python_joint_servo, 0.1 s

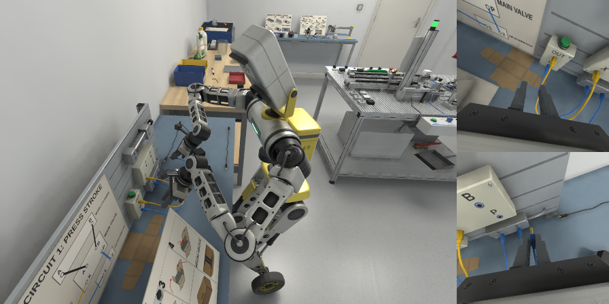R joints 88 35 -101 127 -138 99 114, 445 -141 141, 64 -24 -73, -36 -93 -1, 12. L joints 58 39 -60 123 -143 96 66, 481 140 157, 61 0 -79, 0 -100 0, 24. Torso joints 397. Base. Camera 374 718 834, -17 -76 -62, -98 20 2
right.servo_j([1.539, 0.607, -1.756, 2.209, -2.402, 1.732, 1.983])
right.gripper.move(0.012)
left.servo_j([1.017, 0.685, -1.054, 2.139, -2.499, 1.677, 1.149])
left.gripper.move(0.024)
torso.move(0.397)
base.move(0.000, 0.000, 0.000)

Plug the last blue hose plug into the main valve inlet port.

right.servo_j([1.573, 0.536, -1.736, 2.150, -2.371, 1.660, 1.894])
right.gripper.move(0.000)
left.servo_j([1.015, 0.685, -1.055, 2.138, -2.501, 1.674, 1.149])
torso.move(0.398)
